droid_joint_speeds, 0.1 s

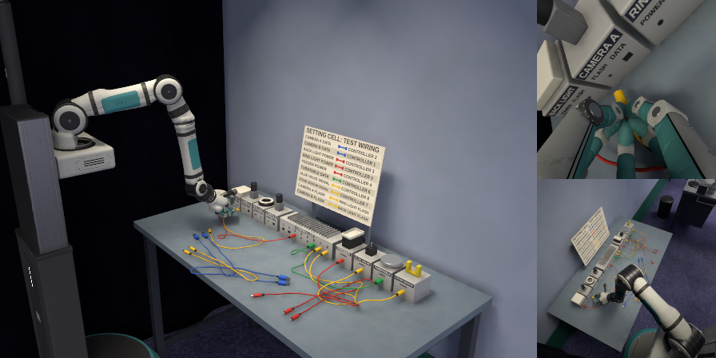R joints 22 71 103 144 44 24, 653 -122 865, 75 15 -64, -66 19 -73, 6, tips 0 -12 147, 12 -5 148, 6 8 147, -7 8 147, -12 -4 147. Torso joints 878. Base. Camera -486 -1811 1748, 59 73 -34, 78 -63 0

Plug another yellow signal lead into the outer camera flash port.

[0.00, 0.00, 0.00, 0.00, 0.00, 0.00, 0.99, 0.000, 0.000, 0.000, 0.000, 0.000, 0.000, 0.000, 0.000, 0.000, 0.011, 0.001, -0.001, 0.000, 0.000, 0.000, 0.000, 0.000, 0.000, 0.00]
